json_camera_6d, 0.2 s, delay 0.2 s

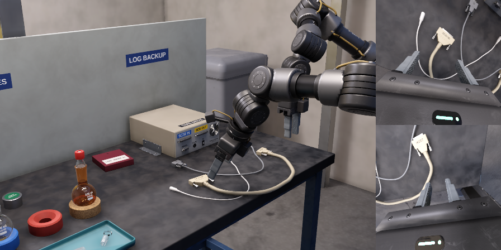R 337 23 1399, 2 95 33, 71 -24 66, 34. L 90 114 1194, -32 75 58, 51 -38 78, 88. Camera 575, -2 -95 -32
{"right": {"position": [0.337, 0.023, 1.399], "rotation": [-0.706, -0.219, 0.673, 0.708, -0.242, 0.664], "gripper": 0.034}, "left": {"position": [0.090, 0.114, 1.194], "rotation": [-0.799, -0.542, 0.260, 0.508, -0.376, 0.775], "gripper": 0.088}}

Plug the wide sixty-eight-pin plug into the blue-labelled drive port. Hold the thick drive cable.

{"right": {"position": [0.327, 0.043, 1.384], "rotation": [-0.458, -0.280, 0.844, 0.889, -0.163, 0.428], "gripper": 0.034}, "left": {"position": [0.062, 0.111, 1.219], "rotation": [-0.619, -0.732, 0.285, 0.676, -0.312, 0.668], "gripper": 0.088}}
